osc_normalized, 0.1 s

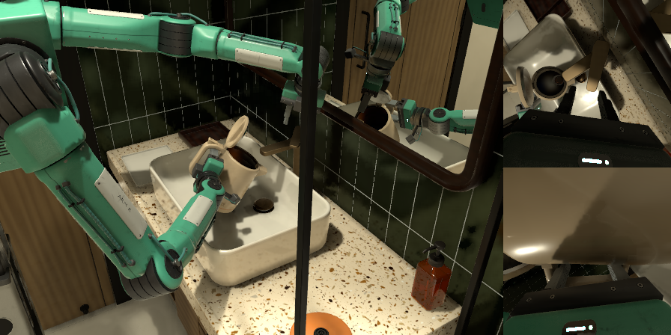R 508 159 1010, 32 95 -3, -47 13 -88, 69. L 740 37 1138, -3 34 -94, 78 -58 -24, 43. Base. Camera 138 -1040 1746, 33 78 -52, 91 -41 -3

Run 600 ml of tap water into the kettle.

[0.000, 0.000, 0.000, 0.000, 0.000, 0.000, -0.41, 0.000, 0.000, 0.000, 0.000, 0.000, 0.000, 0.21, 0.000, 0.000, 0.000]
